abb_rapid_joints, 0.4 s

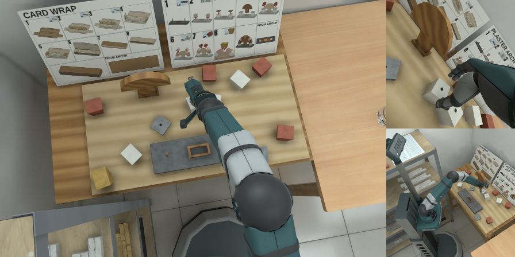R joints -36 55 88 0 -6, 582 400 100, 4 -5 -100, 75 66 0, 67, tips 15 6 125, 21 88 126, 4 88 125. Torso joints 738. Base. Camera 270 297 1087, 21 7 -98, 35 -94 1
MoveAbsJ [-36.5,54.8,87.7,0.1,-6.0], vmax, fine, tool0;
g_MoveTo 67.2;
Set_thumb [15.4,5.6,124.9];
Set_index [21.1,87.5,125.7];
Set_middle [4.1,88.0,125.4];
Set_torso [738.0];
Set_base [0.0,0.0,0.0];

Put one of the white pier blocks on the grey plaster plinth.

MoveAbsJ [-36.5,58.3,86.3,-1.9,-6.0], vmax, fine, tool0;
g_MoveTo 58.8;
Set_thumb [15.4,8.6,124.9];
Set_index [21.1,82.1,125.7];
Set_middle [4.1,81.0,125.4];
